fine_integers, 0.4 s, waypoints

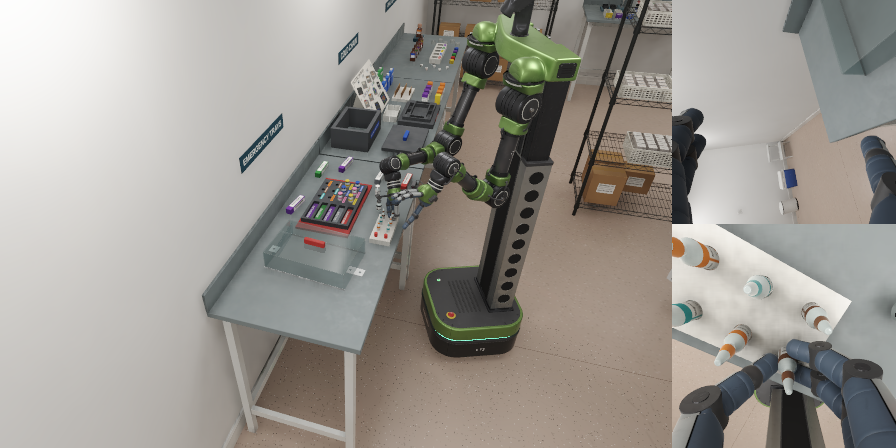R 488 94 47, 0 0 -100, 18 -98 0, 6, tips 0 -12 146, 12 11 147, -12 11 147. L 528 432 317, 86 40 -33, -31 -11 -94, 126, tips 0 75 145, 12 -74 147, -12 -74 147. Base. Camera 853 1838 1364, -5 -79 -61, -100 7 -2
48812,9444,4696,-31275,-2759,-54,637,0,-1248,14588,1151,1061,14698,-1152,1137,14704,52833,43152,31712,-16495,10873,-7413,12610,0,7517,14544,1151,-7408,14653,-1152,-7408,14653,0,0,0

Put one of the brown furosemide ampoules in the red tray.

48805,9450,5188,-31273,-2760,-52,0,0,-467,14243,1152,791,14453,-1151,609,14534,52850,43156,31704,-16492,10874,-7410,12610,0,7519,14542,1151,-7410,14652,-1152,-7410,14652,0,0,0
